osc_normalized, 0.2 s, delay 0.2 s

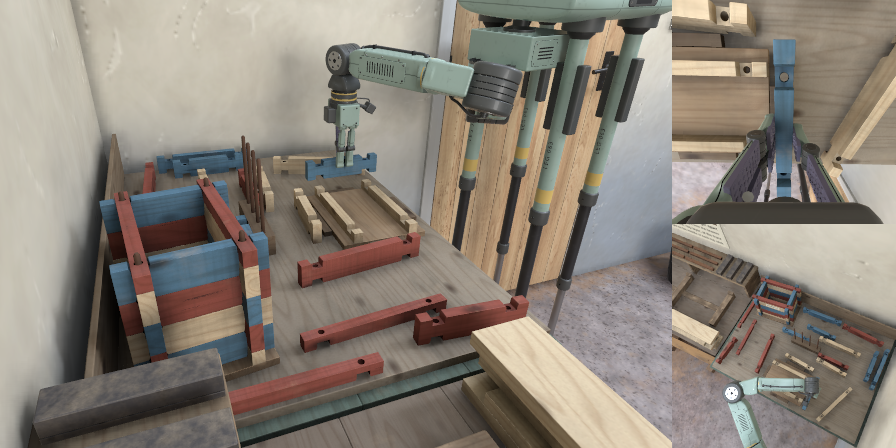R 615 -113 912, 1 -1 -100, -16 -99 1, 19. Base. Camera 1238 874 1340, -46 -75 -47, -85 52 1

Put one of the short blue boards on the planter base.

[0.040, 0.097, -0.024, 0.006, -0.006, -0.010, 0.84, 0.000, 0.000, 0.000]
